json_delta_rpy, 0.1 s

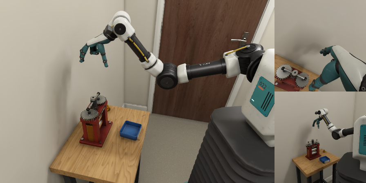R 638 -387 402, 13 12 -98, 93 -36 8, 96, tips 15 -12 123, 24 105 124, 6 106 125, -10 40 66, -22 39 59. Base. Camera 580 413 789, -15 -81 -57, -99 16 4

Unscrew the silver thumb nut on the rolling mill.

{"arm": {"position": {"x": 4.1, "y": 10.4, "z": -11.6}, "rotation": {"roll": -1.5, "pitch": 1.5, "yaw": 0.2}}}
